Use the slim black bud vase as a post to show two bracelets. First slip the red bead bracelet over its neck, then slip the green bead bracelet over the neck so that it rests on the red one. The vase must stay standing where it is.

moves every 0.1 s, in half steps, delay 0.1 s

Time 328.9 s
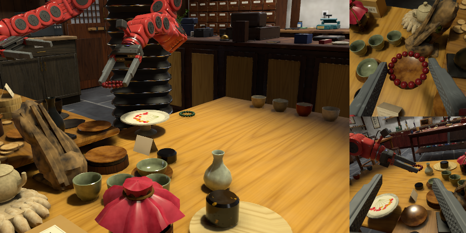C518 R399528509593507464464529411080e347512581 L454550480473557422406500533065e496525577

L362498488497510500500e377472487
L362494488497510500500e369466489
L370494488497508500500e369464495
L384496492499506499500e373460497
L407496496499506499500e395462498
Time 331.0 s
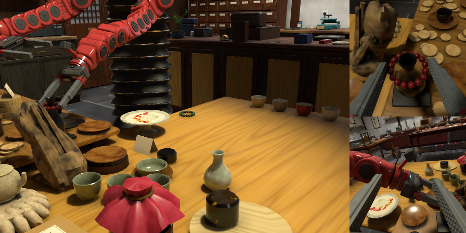C518 R398528509593507464464529411080e347512581 L412565476464556425410500543065e454518574

L504532502
L501520501
L500510503
hold
hold
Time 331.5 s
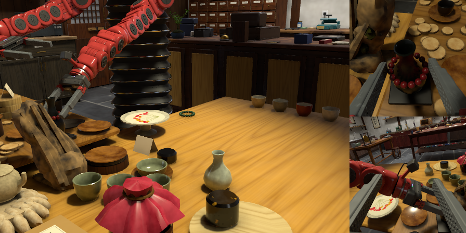C518 R398528509593507464464529411080e347512581 L412571476464556425410500543065e453520574

hold
hold
L503498503
hold
L504500504
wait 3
L503498503501500501515
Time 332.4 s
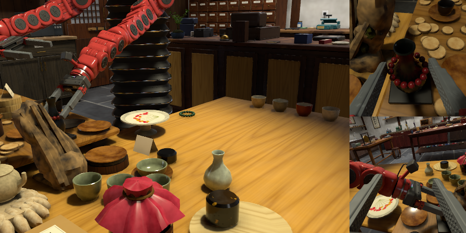C518 R398528509593507464464529411080e347512581 L413571476464555425410500543065e453520574

hold
hold
L503496503500500500500
L503492503
L503476506
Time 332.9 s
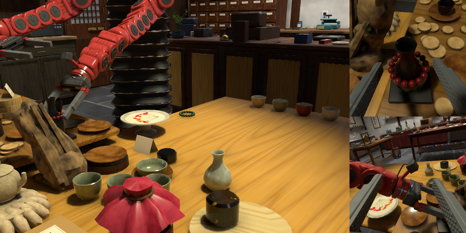C518 R398528509593507464464529411080e347512581 L413571476464556425410500543080e454521574

L505454509
L512424516
L519408524
L538418536500504500500
L557440545501508499500
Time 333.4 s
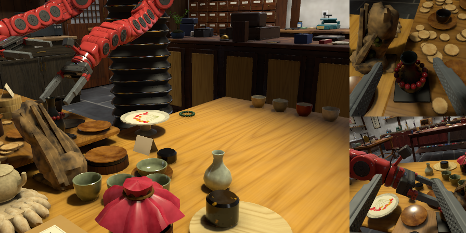C518 R398528509593507464464529411080e347512581 L415560479464556425410500543080e456518577

L571464554501512499500
L578492562501516499500
L586516571504518499500
Re501500499 L595532578504520499500e663540519
Re500500497 L604534584506520500500e657552530
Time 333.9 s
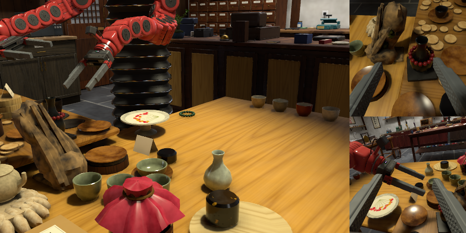C518 R399528509593507464464529411080e347512581 L430555490459556428413501550080e483519581

L608530586506520500500e644562545
L608522586504520502500e626558556
L608518586504520502500e617542564
L606516584503518503500e611526572
L605518589504518502500e598528578
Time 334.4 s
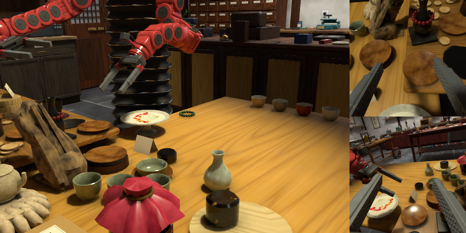C518 R398528509593507464464529411080e347512581 L452561508452558434420502560080e512528591

R503496503 L602520591504516502500e585532585
L602518594503516500500e579528590
L597514595501516501500e573520593
L594516598501514501500e566516597
L590516602501514501500e556516600
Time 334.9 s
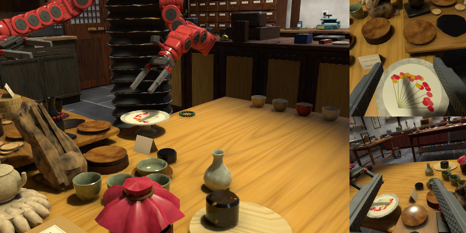C518 R398528510593507464464529411080e347513581 L473565527446559441427501568080e531533609

L587516605501514501500e546516601
L588516606503514500500e538516601
L584514607501514501500e532512601
L583516609501514501500e526508600
R501498501 L581518610501512501500e519510596
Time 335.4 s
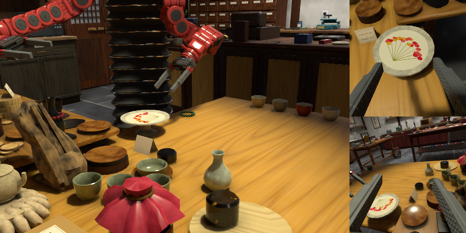C518 R398528510593507464464529411080e347513581 L491569549441560446433501574080e541535631

L583522609503512500500e511512590
L583530606503512500500
L580538600501514499500
L574546590500512500500
L564548577501512499500
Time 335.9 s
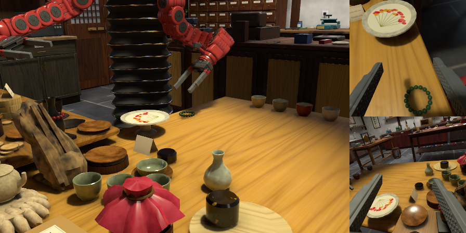C518 R398528509593507464464529411080e347513581 L507575570437561452440500580080e543538651

L550546558
L535536538501506499500
L522524524
hold
hold
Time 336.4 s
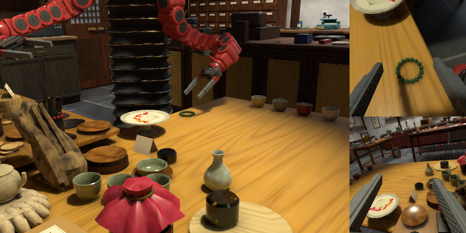C518 R399528509593507464464529411080e347513581 L516583580435561455443500582080e544541657

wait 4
L500498500
hold
hold
L500498500
hold
hold
L499500501
L493512498
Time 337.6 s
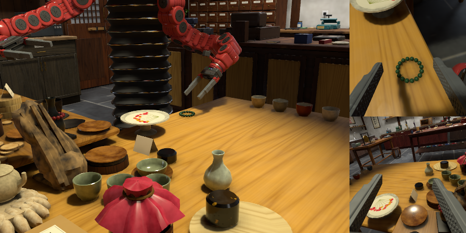C518 R399528509593507464464529411080e347513581 L516584580435561455443500582080e544541657

L486526494
L478544488500502500500
L474556483
L477562486
L481558491
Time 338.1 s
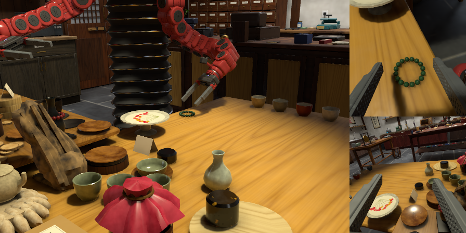C518 R399528509593507464464529411080e347513581 L512591577434561456444499583080e542544655

L486548494
L492538497
L497524500
hold
hold
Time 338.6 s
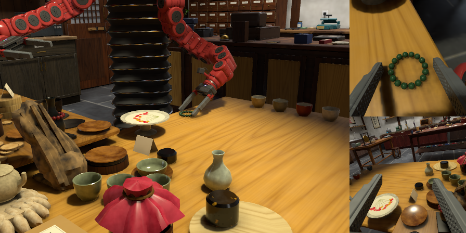C518 R398528509593507464464529411080e347513581 L510600576434561456444499583080e539549652

L501500501500500500479
hold
L500498500
hold
hold
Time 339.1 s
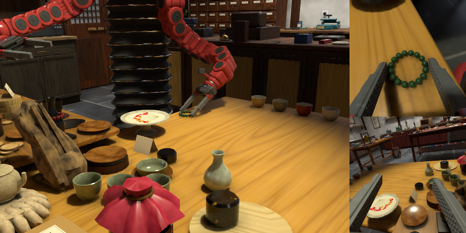C518 R399528509593507464464529411080e347513581 L510601576434561456444499583065e539549652

hold
L500498503497500500494
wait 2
L501498501500500500500
hold
L500488500
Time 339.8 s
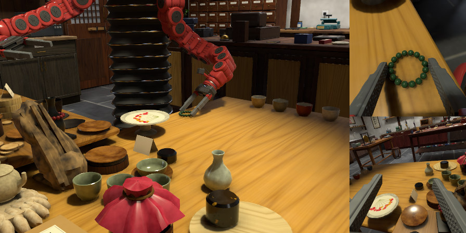C518 R399528509593507464464529411080e347513581 L510601576434561456444500583064e539549653

L497468497e500492500
L495442494500498500500
L492414491
L484396482500496503500
L472386469500494503500
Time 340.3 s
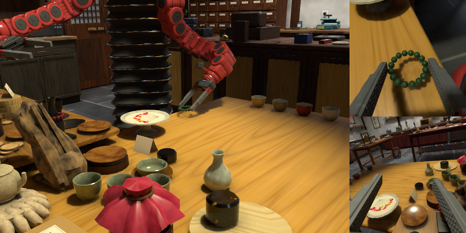C518 R399528509593507464464529411080e347513581 L509593575435562455443500582064e540546653

L460390453500494503500
L449402435498492504500e512468448
L439418418497490503500e508474431
L432436405497488503500e503478417
L425450400497488503500e497478405
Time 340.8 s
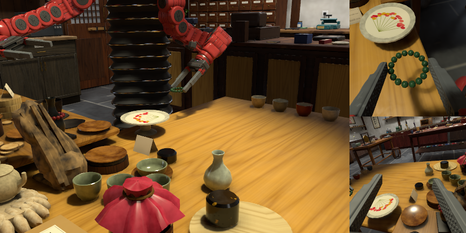C518 R399528509593507464464529411080e347513581 L501572564437562452439500579064e543537646

L424460396497488503500e491478400
L423464397497488503500e482478397
L421464396497486503500e475474393
L418464398497486500500e461480392
L416464398497486500500e450484391
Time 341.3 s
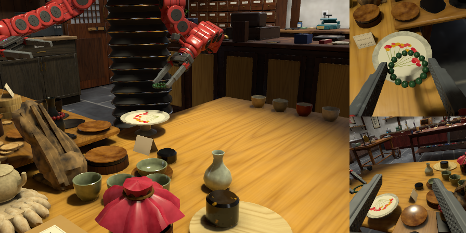C518 R399528509593507464464529411080e347513581 L485564543440561448434499575064e541532625

L413466401497486500500e440486392
L413468404497486500500e433484396
L411466405497486500500
L410466406497484500500
L405468411499484501500
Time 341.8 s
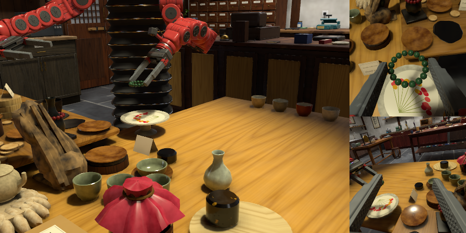C518 R398528509593507464464529411080e347513581 L467557521445561442427500569064e530529602

L404470412499482501500
L401472415497482500500
L401476417499482499500
L398478417497482500500
L399484419497480500500
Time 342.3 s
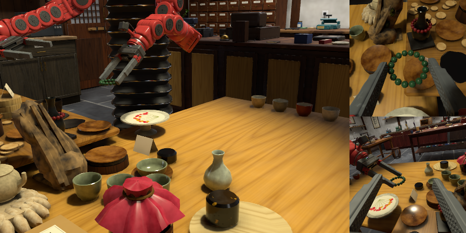C518 R398528509593507464464529411080e347513581 L447552502451560437421499561064e508525585

L396486421497480500500
L396488421497480500500
L399492427499480499500
L407500436499480499500
L420502451497482497500
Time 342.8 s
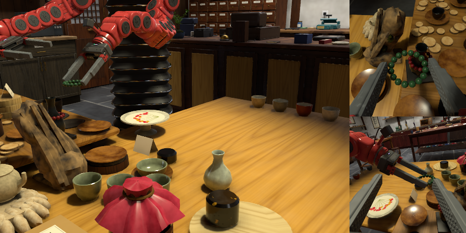C518 R398528509593507464464529411080e347513581 L426549484458559431414498551064e478519574

L438502464497486497500
L457502482
L475500493
hold
hold
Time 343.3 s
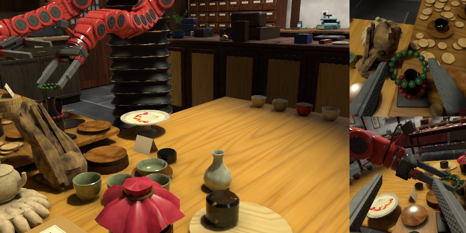C518 R398528509593507464464529411080e347513581 L413550476465559427410500543064e456512572

hold
hold
L503516503
L503536506500498500500e486506505
L504556504e484512506
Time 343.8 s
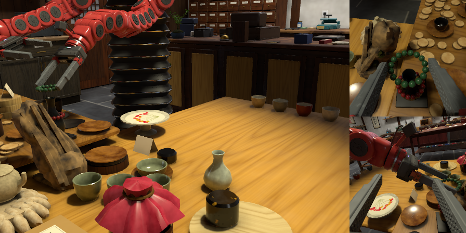C518 R398528509593507464464529411080e347513581 L413552476465559427410500543064e455512572

L503562506e486518505
L503562503e484514501
L503556503e483508496
L501546504e485506495
L504536504e489504494
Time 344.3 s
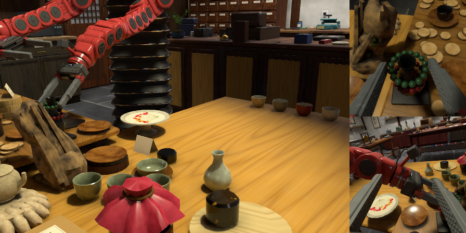C518 R398528509593507464464529411080e347513581 L412564476466559427409500543064e453515573

L504522504
L503508503
hold
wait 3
L501500504500500500515
hold
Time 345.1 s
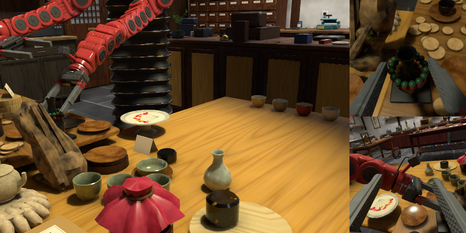C518 R398528509593507464464529411080e347513581 L413568476466559427409500542064e452516573

hold
L501496501
L504488504
L508474512
L512456522
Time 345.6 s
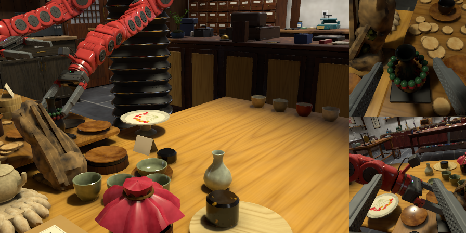C518 R398528509593507464464529411080e347513581 L413568476466559427409500542079e452516573

L518438529
L521424541
L529418552
L525418561
L523430561
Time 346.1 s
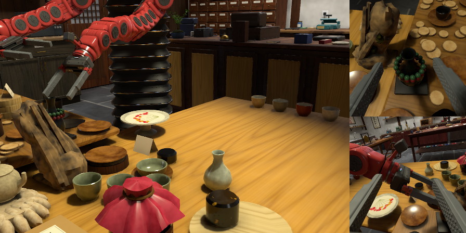C518 R398528509593507464464529411080e347513581 L417557483466559427409500542079e459516579

L520448558501502501500
R503498503 L519466548
L517474536
hold
L507490510
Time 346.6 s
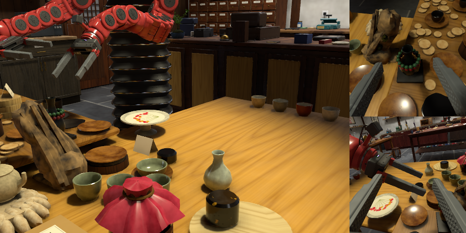C518 R398528509593507464464529411080e347513581 L420546493466559426409500542079e476514581

R501496501
hold
hold
L503498503
hold
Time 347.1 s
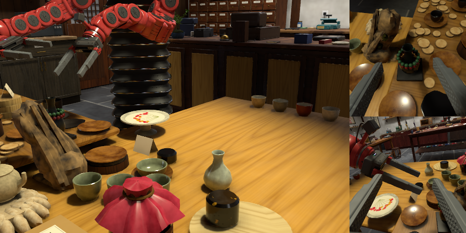C518 R398528509593507464464529411080e347513581 L421545494466559427409500542079e478514581

R503498503
L503498503
hold
L504496504
L503496503
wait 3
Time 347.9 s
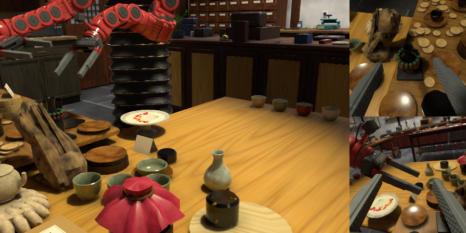C518 R398528509593507464464529411080e347513581 L421545495466559427409500542079e478514581

hold
hold
hold
hold
hold
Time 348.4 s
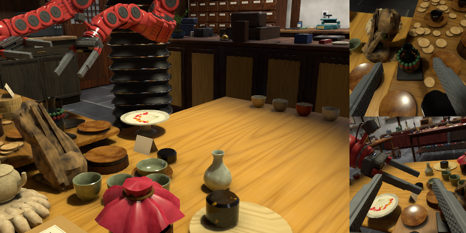C518 R398528509593507464464529411080e347513581 L421545495466559427409500542079e478514581

done
